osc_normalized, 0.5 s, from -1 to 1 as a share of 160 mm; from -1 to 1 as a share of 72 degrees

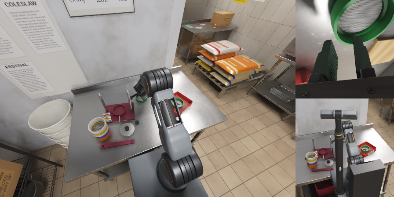R 610 -20 71, 32 -21 -93, 92 30 25, 26. Base. Head -18 48. Camera 15 142 747, 63 -21 -75, -31 -95 0

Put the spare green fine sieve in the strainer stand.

[-0.002, 0.067, 0.035, 0.146, 0.121, -0.203, 0.45, 0.000, 0.000, 0.000, 0.000, 0.000]
